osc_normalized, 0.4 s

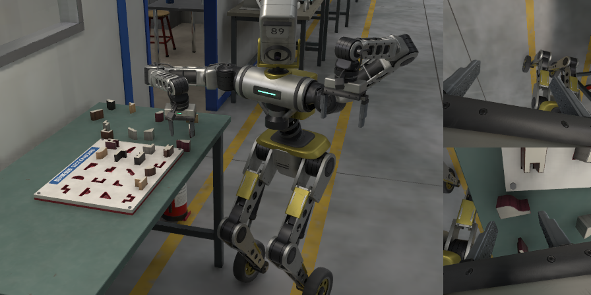R 284 -265 72, -18 -12 -98, 53 -85 1, 65. L 302 385 294, 0 0 -100, 0 -100 0, 110. Base. Camera 1714 1011 907, -72 -55 -42, -60 80 -1

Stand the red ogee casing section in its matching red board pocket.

[-0.010, 0.004, -0.008, 0.008, 0.003, -0.021, -0.18, 0.000, 0.000, 0.000, 0.000, 0.000, 0.000, -1.00, 0.000, 0.000, 0.000]
